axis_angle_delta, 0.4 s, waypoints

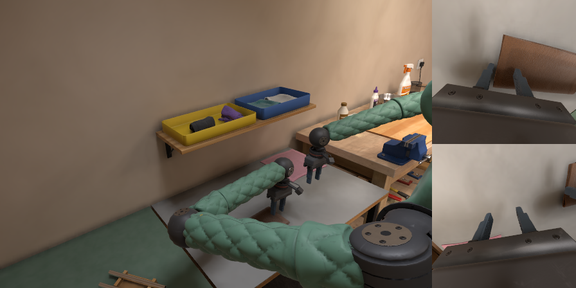R 629 -294 114, 0 7 -100, 0 100 7, 51. L 640 -73 39, 0 12 -99, -3 99 12, 43. Camera -49 678 856, 75 -50 -43, -57 -82 -6

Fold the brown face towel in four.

right position: 0.0 0.0 0.0
left position: 0.0 0.0 -2.0; rotation: -0.92 0.38 0.07 0.2
